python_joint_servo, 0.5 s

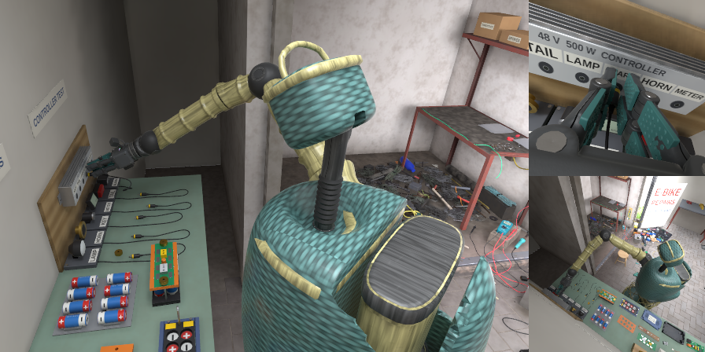R joints 122 21 31 85 78 -18 46, 993 -26 203, 59 70 -41, 76 -65 0, 12. Torso joints 593. Base. Camera -211 543 896, 52 -69 -50, -78 -62 4
arm.servo_j([2.129, 0.361, 0.545, 1.480, 1.364, -0.313, 0.809])
arm.gripper.move(0.012)
torso.move(0.593)
base.move(0.000, 0.000, 0.000)

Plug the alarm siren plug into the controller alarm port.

arm.servo_j([2.114, 0.340, 0.554, 1.450, 1.365, -0.313, 0.819])
arm.gripper.move(0.000)
base.move(0.000, 0.000, 0.001)
